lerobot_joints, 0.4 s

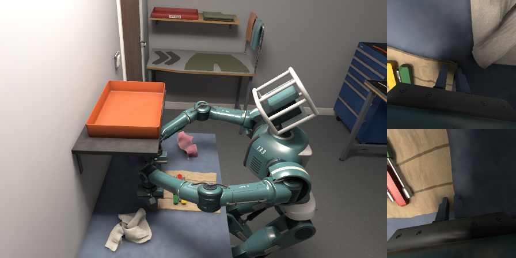R joints 93 17 -106 60 -74 78 -49, 570 -103 14, -6 7 -100, 100 0 -6, 12. L joints 94 17 -108 59 -73 78 -50, 574 110 14, -6 -6 -100, 100 0 -6, 19. Torso joints 252. Base. Camera 464 979 1028, -5 -83 -56, -100 2 6
{"right_j1.pos": 93.2, "right_j2.pos": 16.9, "right_j3.pos": -106.4, "right_j4.pos": 60.4, "right_j5.pos": -73.8, "right_j6.pos": 78.3, "right_j7.pos": -48.9, "right_grip.pos": 11, "left_j1.pos": 93.9, "left_j2.pos": 16.5, "left_j3.pos": -108.0, "left_j4.pos": 59.2, "left_j5.pos": -72.9, "left_j6.pos": 78.2, "left_j7.pos": -50.4, "left_grip.pos": 17, "t1.pos": 251.6, "forward.pos": 0.0, "left.pos": 0.0, "turn_left.pos": 0.0}

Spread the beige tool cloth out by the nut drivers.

{"right_j1.pos": 93.0, "right_j2.pos": 17.2, "right_j3.pos": -106.4, "right_j4.pos": 61.2, "right_j5.pos": -73.6, "right_j6.pos": 78.5, "right_j7.pos": -48.5, "right_grip.pos": 6, "left_j1.pos": 93.7, "left_j2.pos": 16.8, "left_j3.pos": -108.1, "left_j4.pos": 59.9, "left_j5.pos": -72.6, "left_j6.pos": 78.5, "left_j7.pos": -49.9, "left_grip.pos": 5, "t1.pos": 251.3, "forward.pos": 0.0, "left.pos": 0.1, "turn_left.pos": 0.0}
